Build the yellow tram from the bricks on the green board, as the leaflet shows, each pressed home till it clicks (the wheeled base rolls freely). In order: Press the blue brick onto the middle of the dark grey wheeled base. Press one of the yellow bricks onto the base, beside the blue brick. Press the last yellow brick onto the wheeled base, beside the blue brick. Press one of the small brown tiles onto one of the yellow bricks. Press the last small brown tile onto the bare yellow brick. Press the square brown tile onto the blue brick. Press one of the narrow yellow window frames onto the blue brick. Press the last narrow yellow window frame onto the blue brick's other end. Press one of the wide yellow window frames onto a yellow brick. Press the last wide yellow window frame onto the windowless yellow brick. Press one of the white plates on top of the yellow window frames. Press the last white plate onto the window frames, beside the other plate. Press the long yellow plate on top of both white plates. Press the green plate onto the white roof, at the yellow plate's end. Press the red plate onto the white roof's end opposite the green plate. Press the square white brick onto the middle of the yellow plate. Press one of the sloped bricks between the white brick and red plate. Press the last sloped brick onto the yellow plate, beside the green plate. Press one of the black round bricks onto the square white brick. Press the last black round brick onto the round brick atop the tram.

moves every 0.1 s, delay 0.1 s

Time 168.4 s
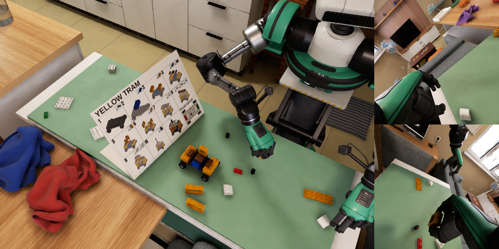C552 R553713393501600501563500422015t515525624i515566625m507545563r490542556l478541551e520699484 L607713336500600500559500580039t515480625i524426626m506426626r490460566l479461559e704669381

R446500502500490500500
R445500503500491500500
R445500503501491500500
R446500502501490500500
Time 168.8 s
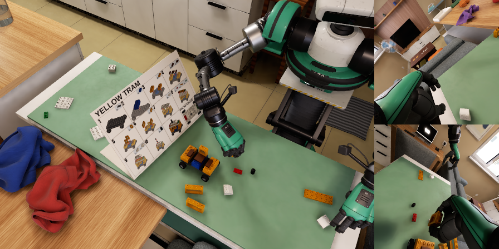C552 R529713394502600502573500432015t515525624i515566625m507545563r490542556l478541551e518695483 L607713336500600500559500580039t515480625i524426626m506426626r490460566l479461559e704669381

R448506502500490500500
R450513502500490501500
R462523502500491501500
R476530502500492501500
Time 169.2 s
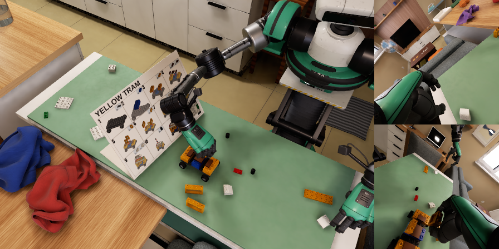C552 R508718394503600502583499444015t515525624i515566625m507545563r490542556l478541551e520689476 L607713336500600500559500580039t515480625i524426626m506426626r490460566l479461559e704669381

R488529501500495501500
R496521500500497501500
R500512500
hold
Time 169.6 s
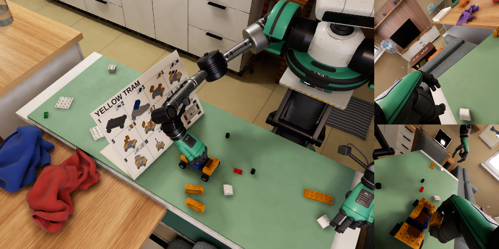C552 R505728394502600502586500448015t515525624i515566625m507545563r490542556l478541551e521690474 L607713336500600500559500580039t515480625i524426626m506426626r490460566l479461559e704669381

hold
hold
hold
R500500502500502500500t502522493r500501500
R500502503500503501500
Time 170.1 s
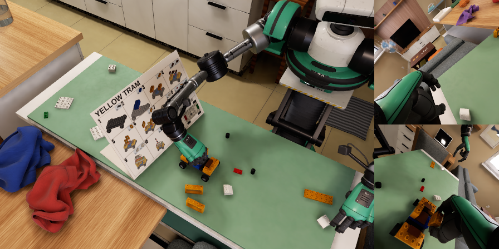C552 R505728394502600502585500448015t515525624i515566625m507545563r490542556l478541551e521691475 L607713336500600500559500580039t515480625i524426626m506426626r490460566l479461559e704669381

R499503502
R499504501
R500504500
R501503500
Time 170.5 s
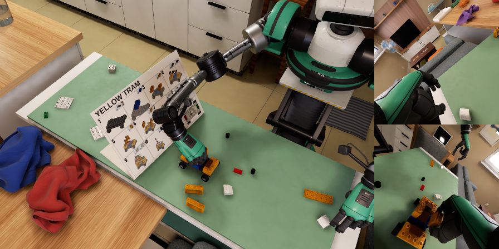C552 R505730395501600502584501446015t515526624i515566625m507545563r490543556l478541551e521692476 L607713336500600500559500580039t515480625i524426626m506426626r490460566l479461559e704669381

R501502500
R500502500
hold
R500501500
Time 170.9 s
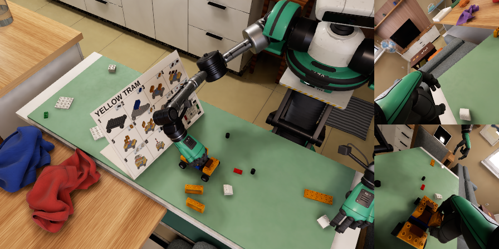C552 R505731395501600502584501446015t515526624i515566625m507545563r490543556l478541551e521692476 L607713336500600500559500580039t515480625i524426626m506426626r490460566l479461559e704669381

R500501500
R500502501
R500502501
R500502500
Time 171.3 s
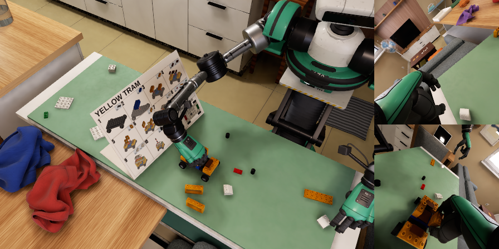C552 R505732395501600502584501446015t515526624i515566625m507545563r490543556l478541551e521693476 L607713336500600500559500580039t515480625i524426626m506426626r490460566l479461559e704669381

R500502500
R500500500
hold
hold
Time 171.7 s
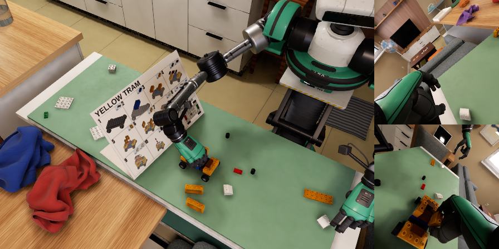C552 R505732395501600502584501446015t515526624i515566625m507545563r490543556l478541551e521693476 L607713336500600500559500580039t515480625i524426626m506426626r490460566l479461559e704669381

hold
hold
hold
R500499500
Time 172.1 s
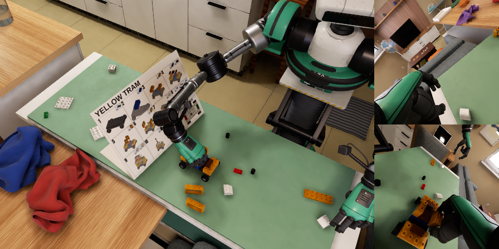C552 R505732395501600502584501446015t515526624i515566625m507545563r490543556l478541551e521693476 L607713336500600500559500580039t515480625i524426626m506426626r490460566l479461559e704669381

R500498500
R502498500500499500500
R504498499500497500500
hold
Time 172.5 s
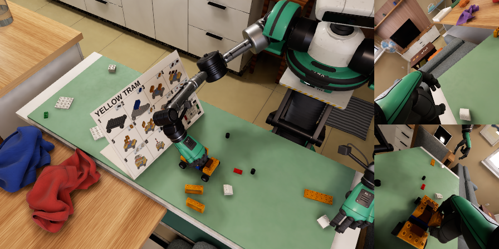C552 R506731395501600502585501447015t515526624i515566625m507545563r490543556l478541551e521693476 L607713336500600500559500580039t515480625i524426626m506426626r490460566l479461559e704669381

hold
R500502500
R500503501
hold
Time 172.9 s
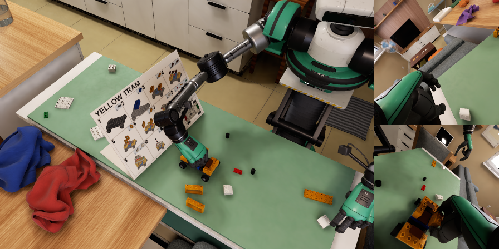C552 R506732395501600502585501448015t515526624i515566625m507545563r490543556l478541551e521693475 L607713336500600500559500580039t515480625i524426626m506426626r490460566l479461559e704669381

R501501502
hold
R501501501
hold
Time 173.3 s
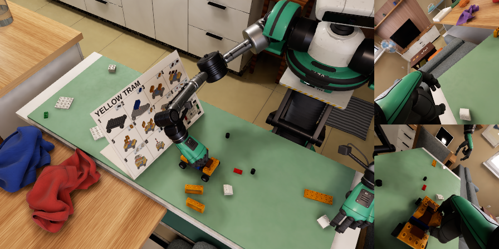C552 R506732395501600502585501448015t515526624i515566625m507545563r490543556l478541551e521693476 L607713336500600500559500580039t515480625i524426626m506426626r490460566l479461559e704669381

R500500500
hold
hold
hold
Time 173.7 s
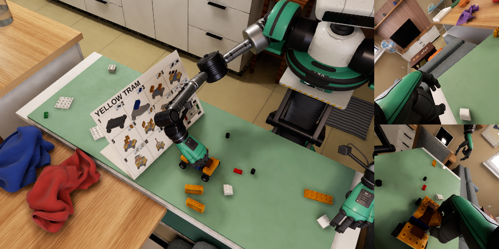C552 R506732395501600502585501448015t515526624i515566625m507545563r490543556l478541551e521693476 L607713336500600500559500580039t515480625i524426626m506426626r490460566l479461559e704669381

R500502500
R500504500
R500506501
R500507501
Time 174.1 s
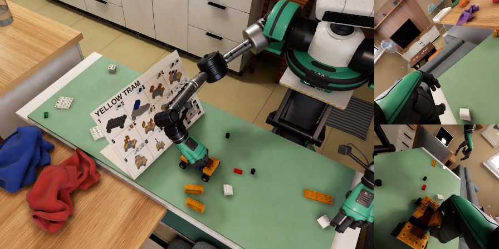C552 R506732395501600502585501448015t515526624i515566625m507545563r490543556l478541551e521693476 L607713336500600500559500580039t515480625i524426626m506426626r490460566l479461559e704669381

R500508500
R500509501501500500500
R499509501
hold
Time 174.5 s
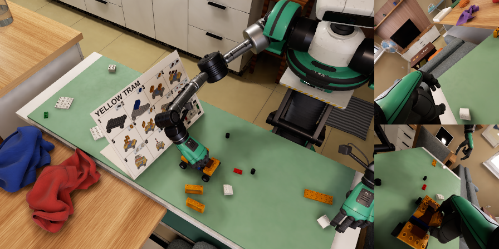C552 R507733395501600502585501448015t515526624i515566625m507545563r490543556l478541551e522693476 L608713337500600500559500580039t515480625i524426626m506426626r490460566l479461559e704669381

hold
hold
R500502501
R500497500t502517496i503484496
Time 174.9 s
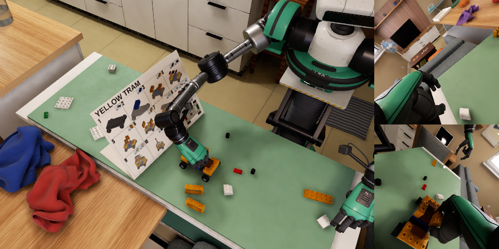C552 R507733395501600502585501448015t515526624i515566625m507545563r490543556l478541551e522693476 L608713336500600500559500580039t515480625i524426626m506426626r490460566l479461559e704669381

R500497500t501506499i501494499
Rt500499500i500501500
Rt500499500
Rt500499500i500502500
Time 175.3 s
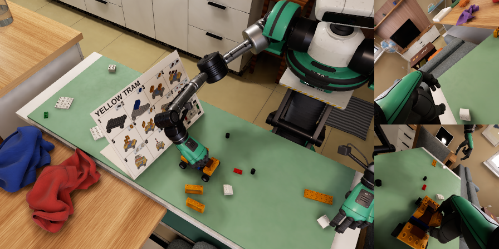C552 R507732395501600503585501448018t515523624i515568625m507545563r490543556l478541551e521693476 L607713336500600500559500580039t515480625i524426626m506426626r490460566l479461559e704669381

R500499500t500498500i500502500
Rt500497500i500503500
hold
Ri500503500m500499505r500500503l500499503
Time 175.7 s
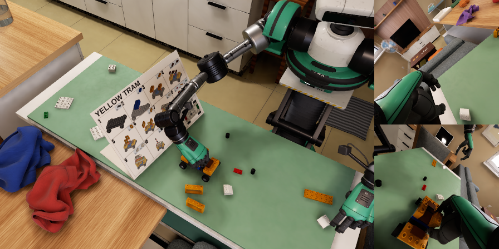C552 R507732395501600503585501448022t515521624i515571625m507545563r490543556l478541551e521693476 L607713336500600500559500580039t515480625i524426626m506426626r490460566l479461559e704669381

Rm500498507r500498506
R500499500m500498507r500499504l501497504
R500494500m499500506r500498505l501499504
R500489500m499500504r500499504l501499504
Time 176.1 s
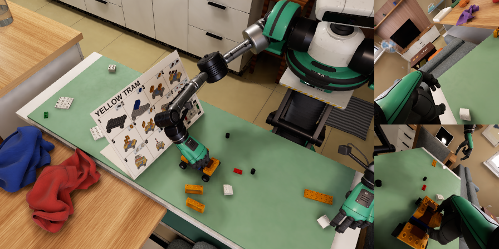C552 R507731395501600503585501448023t515520624i515573625m507543571r490541562l479539556e521693475 L607713336500600500559500580039t515480625i524426626m506426626r490460566l479461559e704669381

R500487501m500500503r500498503
R500487501m500500502r500500502l500500502
R500488500r500500502
R500488500l500500501
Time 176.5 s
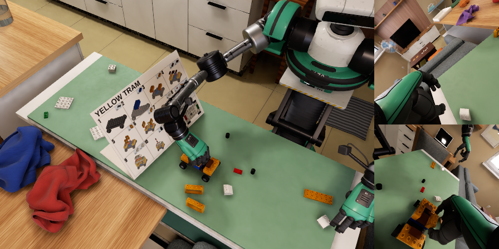C552 R507726395501600503585501448023t515520624i515573625m506543574r490540565l479539559e521691475 L607713336500600500559500580039t515480625i524426626m506426626r490460566l479461559e704669381

R501487500
R500487500
R500487497500502500500
R500489494500504500500t500502500i500497500
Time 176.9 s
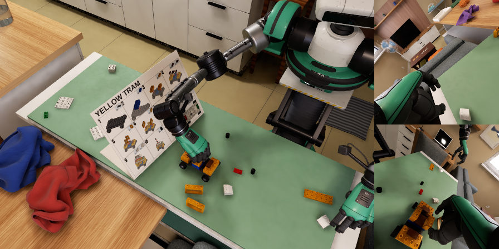C552 R507721394501600503585501447023t515520624i515573626m506543574r490540566l479539559e521689474 L607713336500600500559500580039t515480625i524426626m506426626r490460566l479461559e704669381

R500493490500509500500t500504500i500495500
R499498488500514500500t500504500i500495500
R499501486500517500500t500501500i500499500
R499502486499518500500t500505499i500494498r500500499
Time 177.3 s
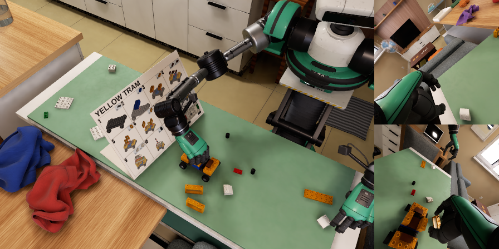C552 R506719389501600503574501432017t515524624i515569626m506543574r490540566l479539559e521689474 L607713336500600500559500580039t515480625i524426626m506426626r490460566l479461559e704669381

R500502485499518501500t500501500i500499500r499500500
R499503485499519501500t500504499i500494499r500500499
R499503485499519501500t501511497i502488497m500500497r500500497l500501498
R499503486500518500500t500500501i500501500m500500501r501500500l501500500e499502504
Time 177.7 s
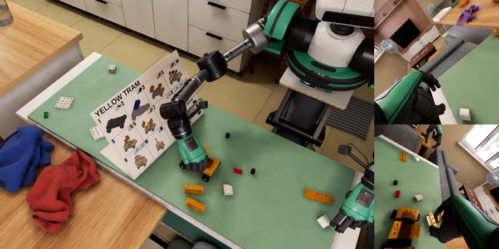C552 R506720383501600502552501415009t516529623i516563624m506543573r490540565l479539559e521692475 L607713336500600500559500580039t515480625i524426626m506426626r490460566l479461559e704669381

R499504486500518500500i499505501m500500501r500500501l500500501
R499504486499518501500
R500504486499518501500
R500504486499518500500
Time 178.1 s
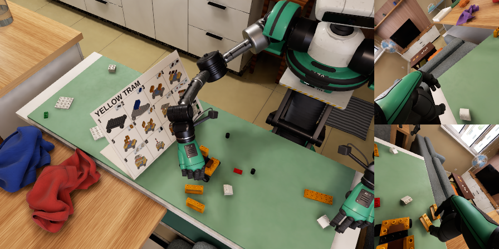C552 R506722376501600501527501404014t515526625i515567625m506543574r490540566l478539560e521693476 L607713336500600500559500580039t515480625i524426626m506426626r490460566l479461559e704670381

R499504485500519500500
R499504485500519501500
R500504486500518501500
R500505486499518501500
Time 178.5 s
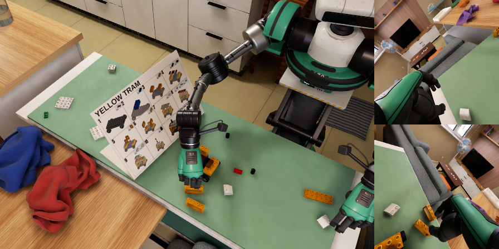C552 R505724370501600501500501400014t515526625i515567625m506543574r490540566l478539560e523693473 L607713336500600500559500580039t515480625i524426626m506426626r490460566l479461559e704670381

R499505486499519501500
R499506487500518500500
R499507487500518500500
R500508487500518501500
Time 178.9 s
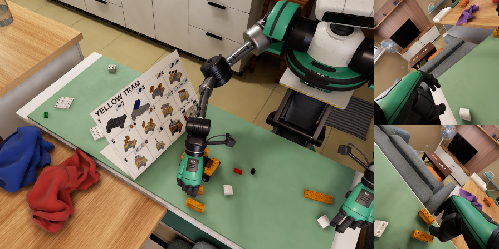C552 R505727364501600500472501404014t515526625i515567625m506543574r490540566l478539560e526694469 L607713336500600500559500580039t515480625i524426626m506426626r490460566l479461559e704670381

R500508490500517501500
R500508492500514501500
R500510495500510501500
R500511497500505500500
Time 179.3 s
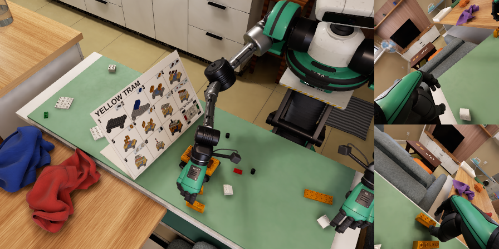C552 R505731360500600500453500412014t515526625i515567625m506543574r490540566l478539560e529694465 L607713336500600500559500580039t515480625i524426626m506426626r490460566l479461559e704670381

R500508499
hold
hold
hold
R501504499500498501500
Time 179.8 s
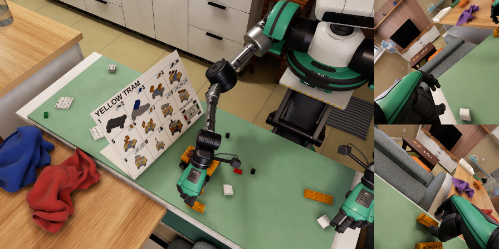C552 R505733360501600500452500412014t515526625i515567625m506543574r490540566l478539560e529695465 L607713336500600500559500580039t515480625i524426626m506426626r490460566l479461559e704670381

R501509497500497501500
R501512498500497501500
R500511499
R500509500
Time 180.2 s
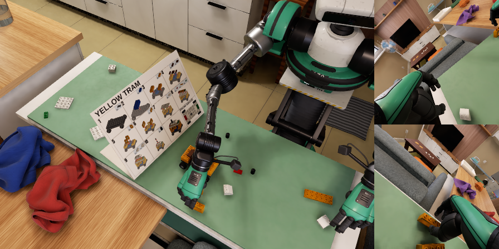C552 R505737359499600500455500411014t515526625i515567625m506543574r490540566l478539560e530696464 L607713336500600500559500580039t515480625i524426626m506426626r490460566l479461559e704670381

R500506500
R500503500
hold
hold
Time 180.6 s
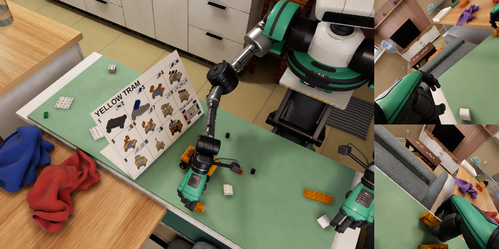C552 R505739359499600500455500411014t515526625i515567625m506543574r490540566l478539560e531697464 L607713336500600500559500580039t515480625i524426626m506426626r490460566l479461559e704670381

Rt500507500i500496500
R500500501
Ri500496500
R500500500t500506499i500496500
Rt500505500i500496500
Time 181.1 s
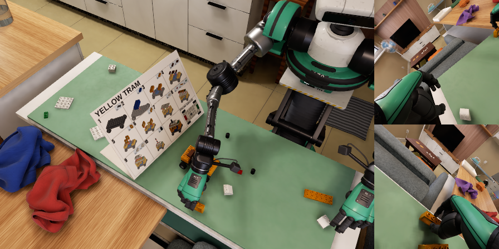C552 R505739359499600500455500411006t515533625i515563625m506543574r490540566l478539560e531697464 L607713336500600500559500580039t515480625i524426626m506426626r490460566l479461559e704670381

Ri501495500
Rt500504498i501495498l501500499
Rt501513495i502487495m500500497r500500497l501500498
Rt502521491i503480492l501500497
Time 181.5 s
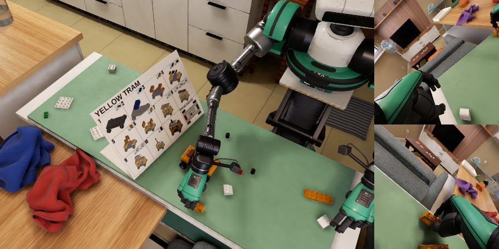C552 R505739359499600500455500411003t515534625i516561625m506543574r490540566l479539559e531697464 L607713336500600500559500580039t515480625i524426626m506426626r490460566l479461559e704670381

Rt502522491i503480492m500500497r500500497
Rm500500497r500500497l501500497
Ri504480492m500500497r500500497
Rm500500497l501500498
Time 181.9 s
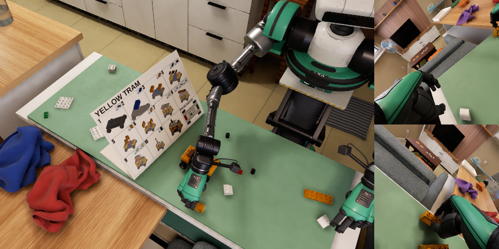C552 R505739359499600500455500411001t515536624i515561625m506544570r490540562l479539556e531697464 L607713336500600500559500580039t515480625i524426626m506426626r490460566l479461559e704670381

Rt503520492i504479492m500500497r500500497l500500498
R500499501
R500497501m500500497r500501497l500500498
R500494500
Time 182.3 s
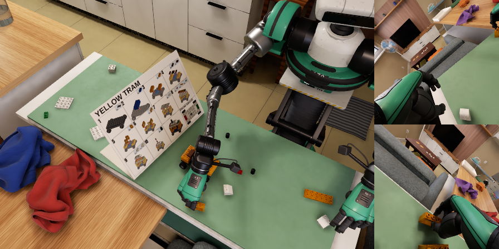C552 R505739359499600500455500411001t514537624i518561625m506544567r490540559l479539554e531697465 L607713336500600500559500580039t515480625i524426626m506426626r490460566l479461559e704670381

R500491500t505520492m500500497l500501498
R500489500
R500489500m500501498r499501499
R500491500
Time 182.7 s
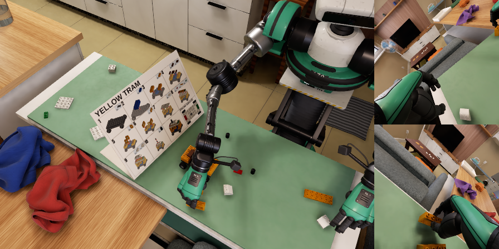C552 R505736359499600500455500411001t515536624i518561625m506544564r490541557l479540552e530696464 L607713336500600500559500580039t515480625i524426626m506426626r490460566l479461559e704670381

Rm500501499l500501499
Rt505520492r500501499
hold
hold
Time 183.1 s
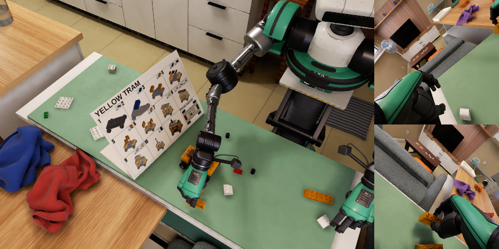C552 R505734359499600500455500411002t516536624i518561625m506545563r490542556l478541551e530695464 L607713336500600500559500580039t515480625i524426626m506426626r490460566l479461559e704670381

R505494502500499500500e496497503
R511488503500496500500
R522488506499491500500
R532493508499486500500
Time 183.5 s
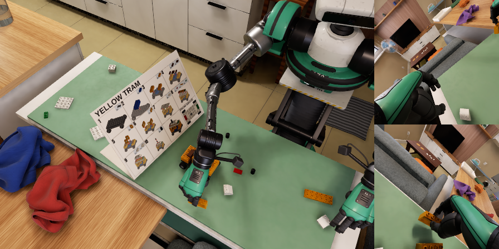C552 R508731360499600500459499409002t517536624i518561625m506545563r490542556l478541551e528695467 L607713336500600500559500580039t515480625i524426626m506426626r490460566l479461559e704669381

R538498509499483500500
R540499509499482500500
R541500510499482500500
R540500510499482500500
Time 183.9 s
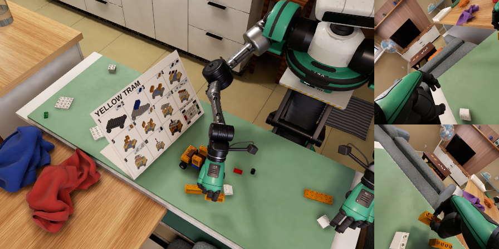C552 R525730364499600498483497402002t517536624i518561625m506545563r490542556l478541551e526700473 L607713336500600500559500580039t515480625i524426626m506426626r490460566l479461559e704670381

R541501510499482499500
R541501510499482499500
R540502510499482500500
R539504510499482500500
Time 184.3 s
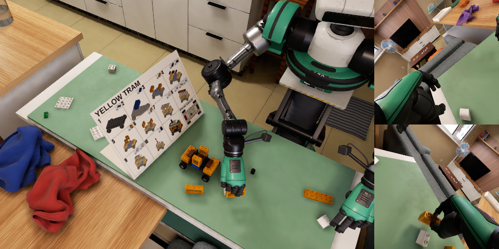C552 R542730368499600495509495401002t517536624i518561625m506545563r490542556l478541551e526703476 L607713336500600500559500580039t515480625i524426626m506426626r490460566l479461559e704670381

R536507509499483499500e501504503
R530510507499486499500t505520492i501479491r500501500l500501500
R518512504500491499500
R509514502500496499500
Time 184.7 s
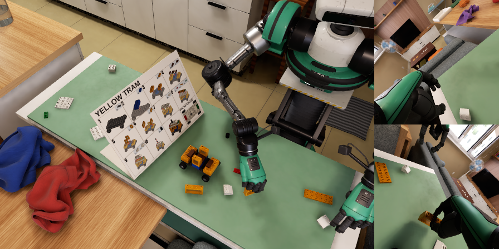C552 R556734372501600494532494405002t518536624i517561625m506545563r490543556l478542551e527705477 L607713336500600500559500580039t515480625i524426626m506426626r490460566l479461559e704669381

R503509501
R501503501500499500500t499520492i503480492
hold
hold
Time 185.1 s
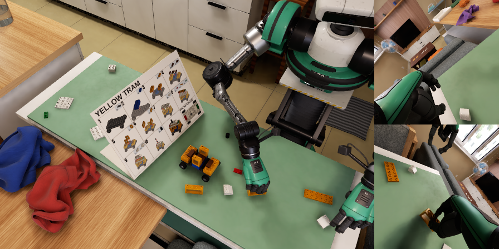C552 R558737372501600494534494406001t521536624i516560625m506545563r490543556l478542551e527706477 L607713336500600500559500580039t515480625i524426626m506426626r490460566l479461559e704669381

hold
R500502500
R500504500
R500505500t498520492
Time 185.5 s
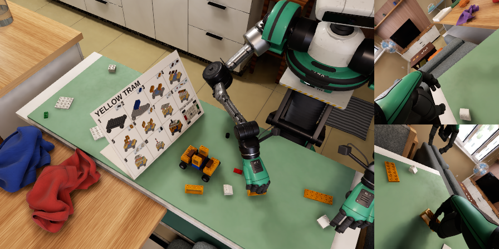C552 R558738372501600494534494406001t520536624i516560625m506545563r490543556l478542551e528707477 L607713336500600500559500580039t515480625i524426626m506426626r490460566l479461559e704669381

R500503500
R500503500
R500503500
R500503501
